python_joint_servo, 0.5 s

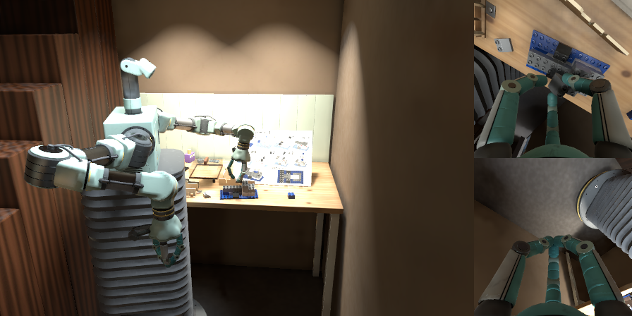R joints 67 124 -82 134 -114 86 84, 149 -518 170, 1 -1 -100, 14 99 0, 0, tips 0 -7 146, 7 5 146, -6 5 146. L joints 67 43 -70 99 -138 124 55, 457 227 98, -20 -7 -98, 69 70 -19, 30, tips 0 25 147, 16 -9 145, -21 -13 146. Torso joints 410. Base. Camera 226 -1427 810, 13 93 -34, 99 -14 -1
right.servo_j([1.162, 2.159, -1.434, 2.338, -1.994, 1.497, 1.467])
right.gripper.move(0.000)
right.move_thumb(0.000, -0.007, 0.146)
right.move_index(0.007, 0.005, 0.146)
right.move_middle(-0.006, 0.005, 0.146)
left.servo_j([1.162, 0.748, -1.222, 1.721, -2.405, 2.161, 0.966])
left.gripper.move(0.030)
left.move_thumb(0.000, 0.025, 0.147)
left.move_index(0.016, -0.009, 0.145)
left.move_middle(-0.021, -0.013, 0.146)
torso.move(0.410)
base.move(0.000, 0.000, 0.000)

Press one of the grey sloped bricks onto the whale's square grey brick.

right.move_thumb(0.000, -0.004, 0.145)
right.move_index(0.003, 0.004, 0.144)
right.move_middle(-0.002, 0.002, 0.144)
left.servo_j([1.108, 0.767, -1.190, 1.729, -2.416, 2.132, 1.048])
left.gripper.move(0.015)
left.move_thumb(0.000, 0.021, 0.145)
left.move_middle(-0.018, -0.008, 0.144)
